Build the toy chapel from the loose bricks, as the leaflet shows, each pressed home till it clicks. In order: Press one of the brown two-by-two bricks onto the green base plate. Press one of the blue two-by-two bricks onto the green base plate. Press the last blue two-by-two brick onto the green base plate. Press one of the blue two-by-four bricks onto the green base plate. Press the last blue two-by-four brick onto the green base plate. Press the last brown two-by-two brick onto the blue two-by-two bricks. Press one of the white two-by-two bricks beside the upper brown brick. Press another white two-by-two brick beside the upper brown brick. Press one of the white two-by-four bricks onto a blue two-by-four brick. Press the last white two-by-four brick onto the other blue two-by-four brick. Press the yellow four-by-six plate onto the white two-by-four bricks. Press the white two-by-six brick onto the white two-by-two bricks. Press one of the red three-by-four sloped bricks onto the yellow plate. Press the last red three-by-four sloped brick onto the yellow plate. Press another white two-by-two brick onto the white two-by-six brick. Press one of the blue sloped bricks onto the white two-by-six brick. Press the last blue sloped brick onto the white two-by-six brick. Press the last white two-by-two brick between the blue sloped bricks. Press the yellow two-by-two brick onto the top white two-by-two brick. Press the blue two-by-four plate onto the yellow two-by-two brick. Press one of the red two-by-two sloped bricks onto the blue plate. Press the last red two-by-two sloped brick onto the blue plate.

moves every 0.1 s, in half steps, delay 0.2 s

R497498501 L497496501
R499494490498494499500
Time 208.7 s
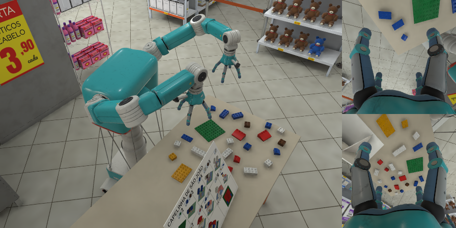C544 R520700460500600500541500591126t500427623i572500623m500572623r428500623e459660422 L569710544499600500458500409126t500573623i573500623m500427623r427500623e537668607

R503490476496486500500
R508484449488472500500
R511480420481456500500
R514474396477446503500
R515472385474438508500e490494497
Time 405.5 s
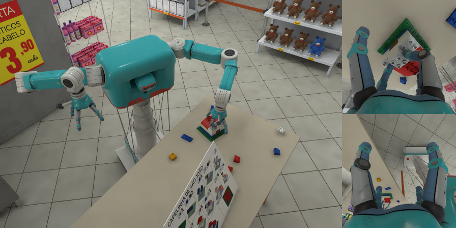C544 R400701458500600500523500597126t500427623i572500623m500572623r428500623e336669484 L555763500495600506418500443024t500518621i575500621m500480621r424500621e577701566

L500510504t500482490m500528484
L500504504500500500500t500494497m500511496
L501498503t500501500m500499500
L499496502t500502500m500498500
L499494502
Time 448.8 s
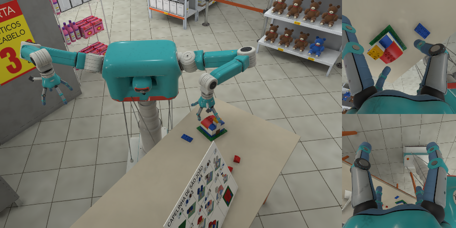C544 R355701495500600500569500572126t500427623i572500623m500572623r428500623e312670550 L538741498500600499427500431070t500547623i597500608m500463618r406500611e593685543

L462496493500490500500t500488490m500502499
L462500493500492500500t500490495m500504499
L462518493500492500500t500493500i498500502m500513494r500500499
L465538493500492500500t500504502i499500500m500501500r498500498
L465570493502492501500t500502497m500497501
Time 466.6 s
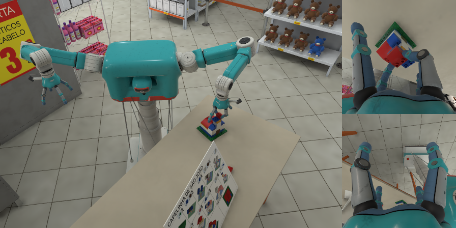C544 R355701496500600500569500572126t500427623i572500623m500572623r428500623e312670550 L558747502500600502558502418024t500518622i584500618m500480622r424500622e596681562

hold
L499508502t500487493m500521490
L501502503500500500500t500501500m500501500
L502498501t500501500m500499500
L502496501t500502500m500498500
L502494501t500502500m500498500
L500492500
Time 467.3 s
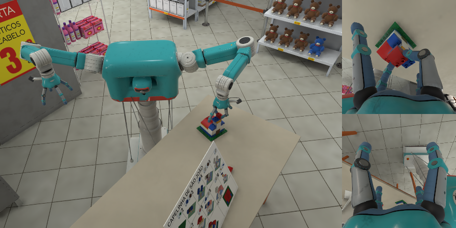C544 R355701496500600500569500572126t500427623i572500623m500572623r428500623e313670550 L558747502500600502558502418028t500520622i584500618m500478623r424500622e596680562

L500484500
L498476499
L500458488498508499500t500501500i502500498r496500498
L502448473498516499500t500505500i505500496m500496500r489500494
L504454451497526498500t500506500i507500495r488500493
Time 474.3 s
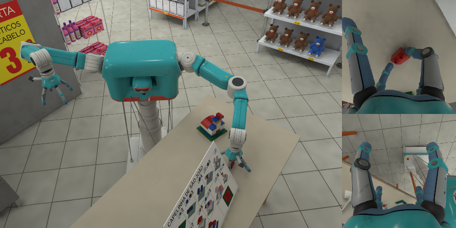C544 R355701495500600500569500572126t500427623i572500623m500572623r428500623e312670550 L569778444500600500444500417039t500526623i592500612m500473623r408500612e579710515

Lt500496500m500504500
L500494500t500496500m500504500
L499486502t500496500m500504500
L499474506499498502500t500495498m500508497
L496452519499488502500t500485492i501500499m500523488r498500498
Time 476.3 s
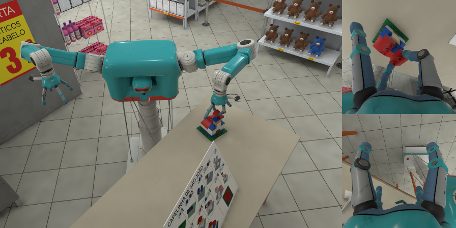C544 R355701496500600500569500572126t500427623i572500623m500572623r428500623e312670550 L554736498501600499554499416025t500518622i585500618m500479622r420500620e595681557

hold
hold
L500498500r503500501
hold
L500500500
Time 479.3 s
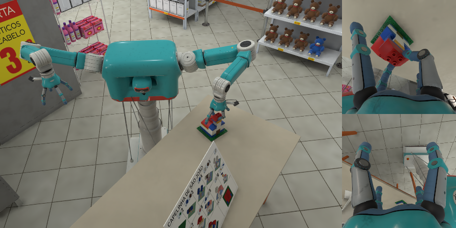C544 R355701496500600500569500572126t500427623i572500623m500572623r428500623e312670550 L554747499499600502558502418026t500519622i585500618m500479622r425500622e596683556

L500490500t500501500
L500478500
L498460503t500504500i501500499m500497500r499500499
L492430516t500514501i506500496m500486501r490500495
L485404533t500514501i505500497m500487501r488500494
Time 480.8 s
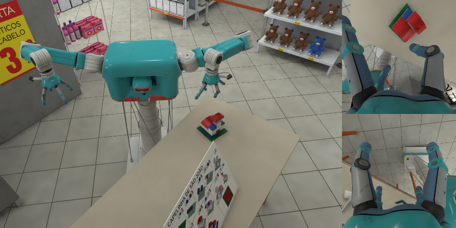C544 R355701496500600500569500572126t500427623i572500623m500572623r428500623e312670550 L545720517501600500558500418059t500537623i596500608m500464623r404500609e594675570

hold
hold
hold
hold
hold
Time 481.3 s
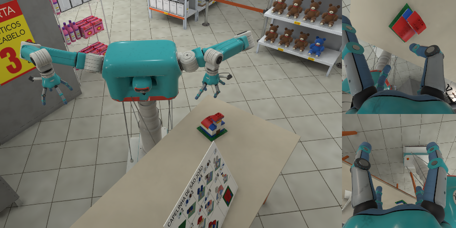C544 R355701496500600500569500572126t500427623i572500623m500572623r428500623e312670550 L545720517500600500558500418059t500537623i596500608m500464623r405500610e594675569

hold
hold
hold
hold
hold
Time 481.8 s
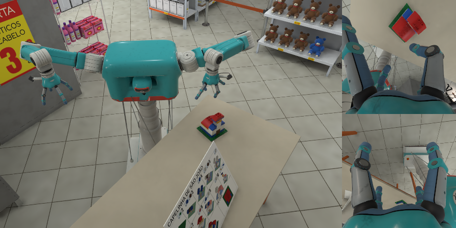C544 R355701496500600500569500572126t500427623i572500623m500572623r428500623e312670550 L545720517500600500558500418059t500537623i596500608m500464623r405500610e594675569

done
